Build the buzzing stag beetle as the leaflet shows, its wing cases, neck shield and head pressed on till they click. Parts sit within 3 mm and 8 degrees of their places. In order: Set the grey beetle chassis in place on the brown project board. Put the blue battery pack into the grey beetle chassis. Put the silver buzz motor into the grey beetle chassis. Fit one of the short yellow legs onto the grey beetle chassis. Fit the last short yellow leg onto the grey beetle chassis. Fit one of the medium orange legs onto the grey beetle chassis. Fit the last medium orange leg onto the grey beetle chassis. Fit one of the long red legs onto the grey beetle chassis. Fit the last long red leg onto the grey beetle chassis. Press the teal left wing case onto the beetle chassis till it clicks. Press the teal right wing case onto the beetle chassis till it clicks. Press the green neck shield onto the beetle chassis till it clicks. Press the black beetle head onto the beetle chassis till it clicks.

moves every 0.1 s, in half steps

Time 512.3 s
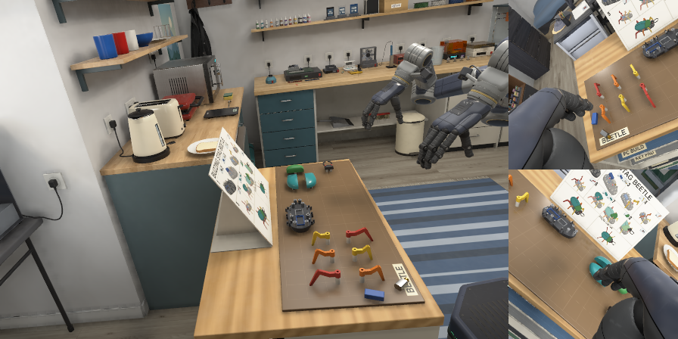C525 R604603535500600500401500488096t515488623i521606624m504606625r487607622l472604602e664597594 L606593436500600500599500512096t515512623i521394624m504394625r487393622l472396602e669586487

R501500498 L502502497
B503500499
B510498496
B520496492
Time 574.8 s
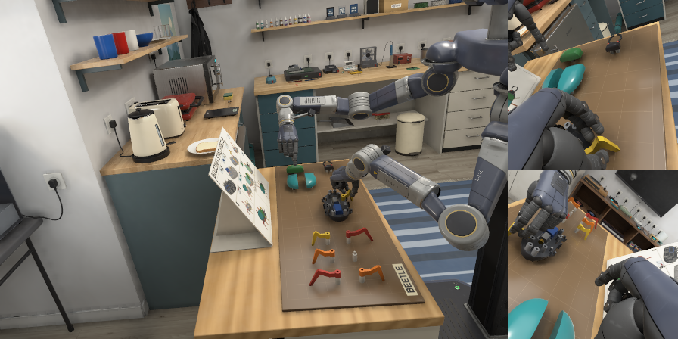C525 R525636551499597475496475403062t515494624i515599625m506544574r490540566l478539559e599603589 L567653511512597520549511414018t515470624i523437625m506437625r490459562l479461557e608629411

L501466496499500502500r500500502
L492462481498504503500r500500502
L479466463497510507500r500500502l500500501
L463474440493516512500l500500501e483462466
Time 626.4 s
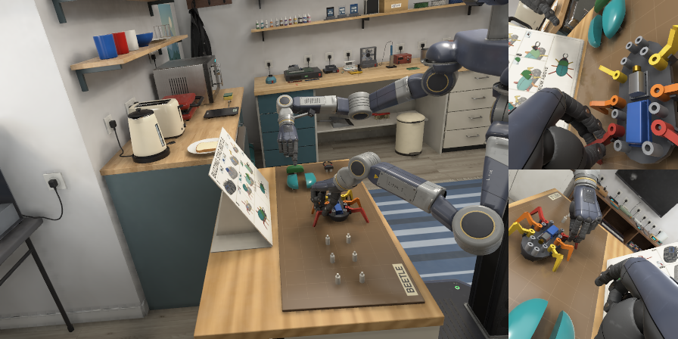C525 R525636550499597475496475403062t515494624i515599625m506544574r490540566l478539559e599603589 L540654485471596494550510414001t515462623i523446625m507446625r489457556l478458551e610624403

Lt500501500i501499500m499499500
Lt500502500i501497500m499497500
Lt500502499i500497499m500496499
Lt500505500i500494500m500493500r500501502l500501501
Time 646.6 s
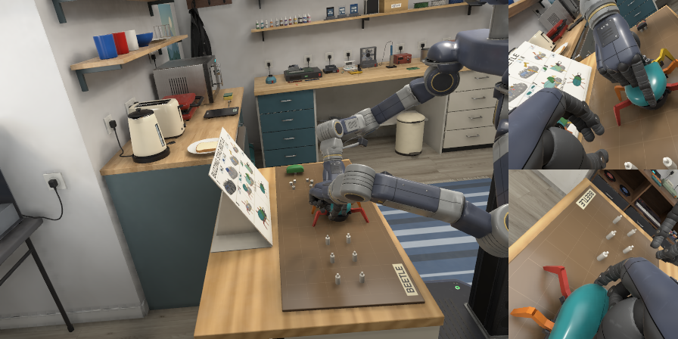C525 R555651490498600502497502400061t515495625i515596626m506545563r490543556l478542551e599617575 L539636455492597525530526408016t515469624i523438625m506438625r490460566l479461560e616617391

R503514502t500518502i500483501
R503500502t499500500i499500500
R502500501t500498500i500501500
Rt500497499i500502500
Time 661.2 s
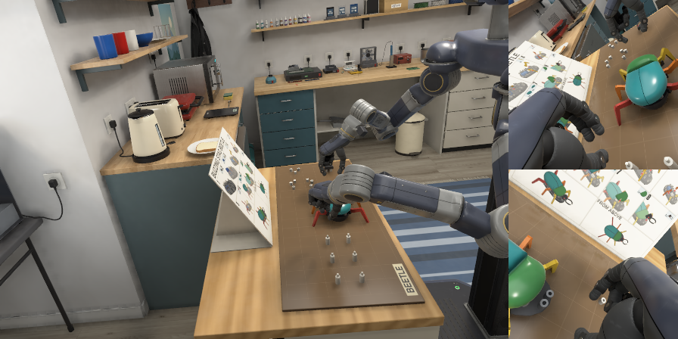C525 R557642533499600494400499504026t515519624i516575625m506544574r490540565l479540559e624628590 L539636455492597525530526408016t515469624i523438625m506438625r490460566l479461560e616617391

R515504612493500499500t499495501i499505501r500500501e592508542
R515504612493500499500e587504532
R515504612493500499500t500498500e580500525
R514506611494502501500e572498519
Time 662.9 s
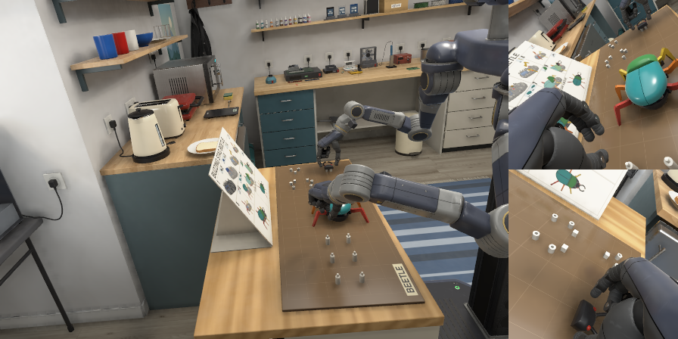C525 R562655576499599484400499504031t515515624i515578626m506544574r490540566l479539560e661635592 L539636455492597525530526408016t515469624i523438625m506438625r490460566l479461560e616617391

R503516500
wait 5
R501502498
hold
hold
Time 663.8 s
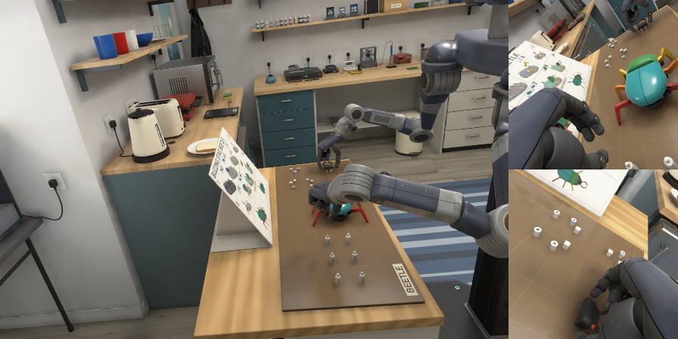C525 R562657576499599484400499504031t515515624i515578626m506544574r490540566l479539560e662636591 L539636455492597525530526408016t515469624i523438625m506438625r490460566l479461560e616617391

R503502500
hold
Rt500505500i500495500
Rt500506500i500494500
Ri500494500
Rt500504500i500494500
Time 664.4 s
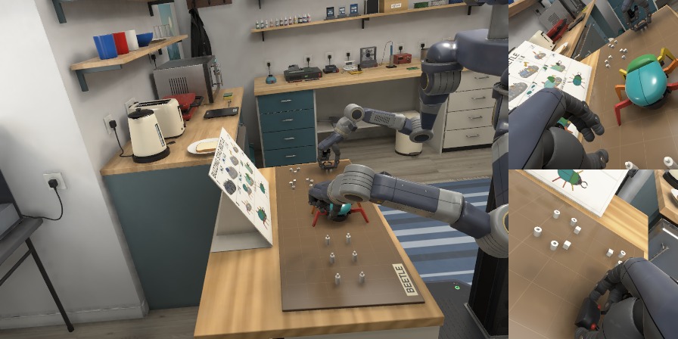C525 R562657576499599484400499504022t515521624i515572626m506544574r490540566l479539560e662636591 L539636455492597525530526408016t515469624i523438625m506438625r490460566l479461560e616617391

Rt500504500i500494500
Rt500499500i500496500
Rt501512497i502487496m500500499r500500499l500500499
Rt502525493i503474491m500500497r500500497l500500497
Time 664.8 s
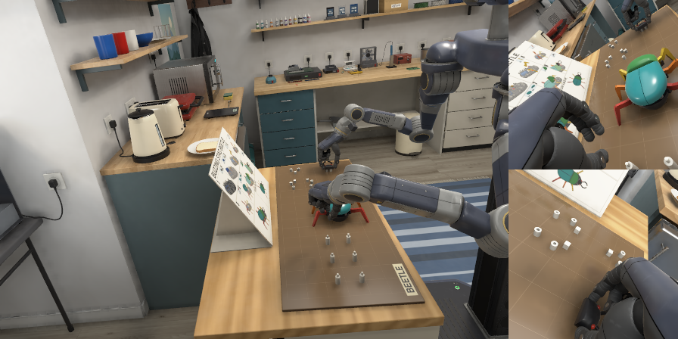C525 R562657576499599484400499504019t515522624i516569625m506544574r490540566l479539559e662636591 L539636455492597525530526408016t515469624i523438625m506438625r490460566l479461560e616617391

Rt503535487i505466485l501500497
Ri505467486m500500497r500500497
Rt503535487i506466486m500500497r500500497l501501497
Rt503534488m500500497
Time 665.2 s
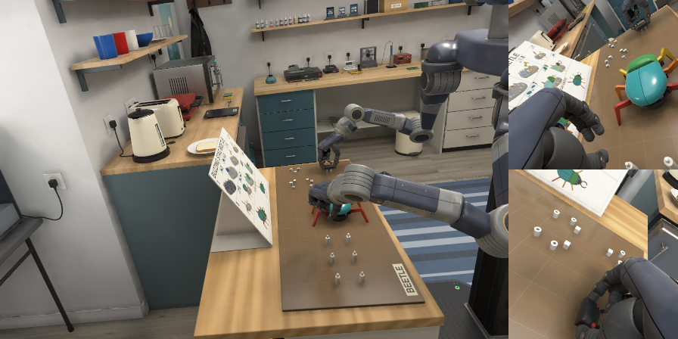C525 R562657576499599484400499504018t515524624i516569625m506544570r490540562l479540555e662636591 L539636455492597525530526408016t515469624i523438625m506438625r490460566l479461560e616617391

Rm500500497r500500497l500500498
R503500500m500500497r500500497l500500498
R503490500
R502478497m500500497r500501498l500501498
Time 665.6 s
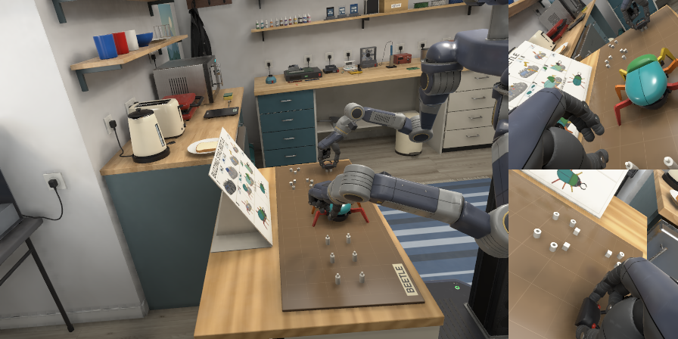C525 R562656576499599484400499504018t515523624i515568625m506544566r490540559l479540553e662636591 L539636455492597525530526408016t515469624i523438625m506438625r490460566l479461560e616617391

R499470479
R495468458503502500500
R492472430506502499500m500501498r500501499l500501499e452488515
R490476407507502501500e437490511
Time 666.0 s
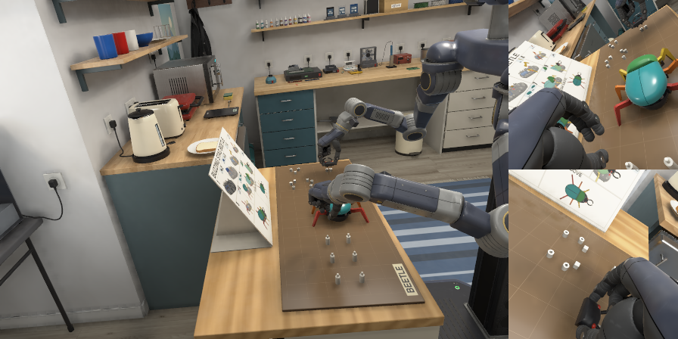C525 R561649564499599487400499505018t515523624i515568625m506545563r490541557l478541551e655634594 L539636455492597525530526408016t515469624i523438625m506438625r490460566l479461560e616617391

R488480396507502501500e422492504
R488480393506502502500t504534487r499501499e408488496
R487480392506502502500e396484489
R488482393507502501500e387480478
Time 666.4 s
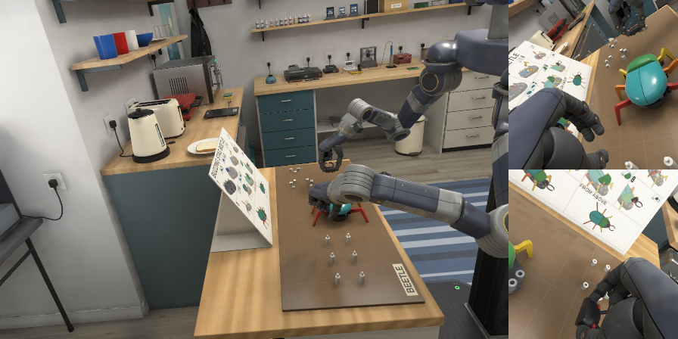C525 R557644541498600493400498506018t515524624i515569625m506545563r490542556l478542551e637633593 L539636455492597525530526408016t515469624i523438625m506438625r490460566l479461560e616617391

R488486396507502501500e388476467
R489494402504502501500e401476457
R492510420502502501500e431486458
R496524441502500501500
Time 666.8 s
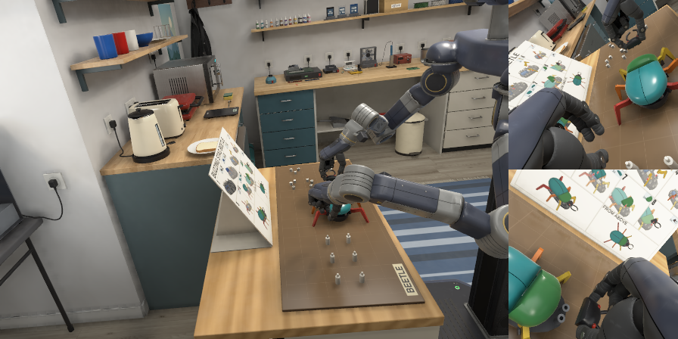C525 R555644521498600496400498508018t515524624i515569625m506545563r490542556l478542551e618629584 L539636455492597525530526408016t515469624i523438625m506438625r490460566l479461560e616617391

R500528464
R501524483
R501514496
R503506500
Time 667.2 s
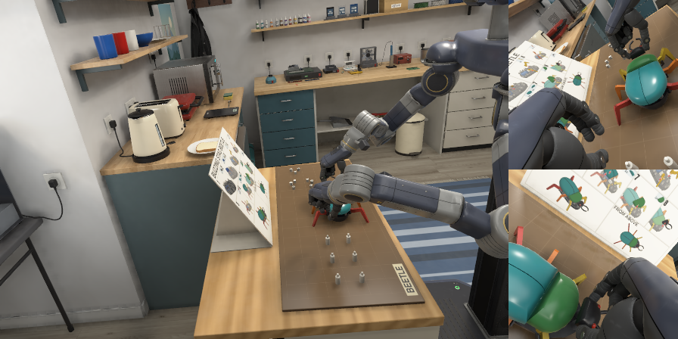C525 R554648517497600497400498507018t515524624i515569625m506545563r490542556l478542551e617630581 L539636455492597525530526408016t515469624i523438625m506438625r490460566l479461560e616617390

hold
hold
R502504501
R501508498502498501500
R501512498
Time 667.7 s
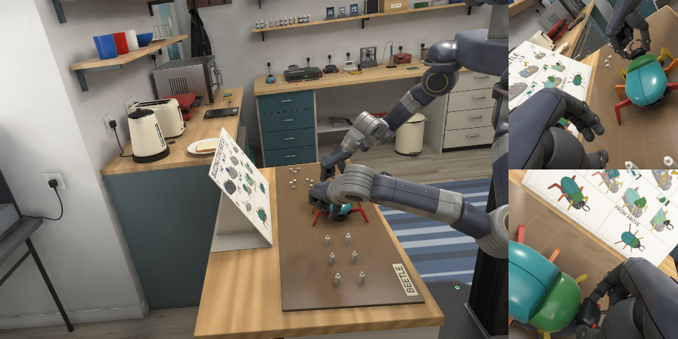C525 R554649517497600497400497507018t515524624i515569625m506545563r490542556l478542551e617631581 L539636455492597525530526408016t515469624i523438625m506438625r490460566l479461560e616617391

R502510501
R502506501
hold
hold
